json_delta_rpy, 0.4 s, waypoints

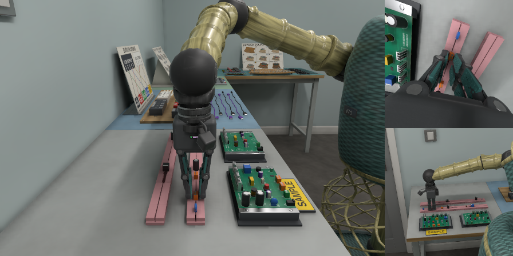R 701 286 36, 0 0 -100, 100 -7 0, 15. Camera 729 772 327, -5 -95 -32, -100 5 -1

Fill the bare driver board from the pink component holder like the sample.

{"arm": {"position": {"x": 0.2, "y": -0.1, "z": -0.2}, "rotation": {"roll": -0.1, "pitch": 0.0, "yaw": 0.0}, "grip": 0.00}}
